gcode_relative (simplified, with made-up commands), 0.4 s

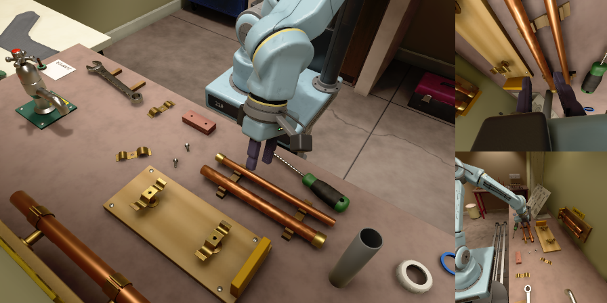R 465 235 109, 34 10 -94, -92 23 -31, 33. Camera 783 395 530, -55 -37 -75, -59 81 3

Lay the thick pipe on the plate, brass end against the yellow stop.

G91 G1 X12.1 Y14.5 Z-35.4 A0.8 B-1.2 C12.3 S32.9
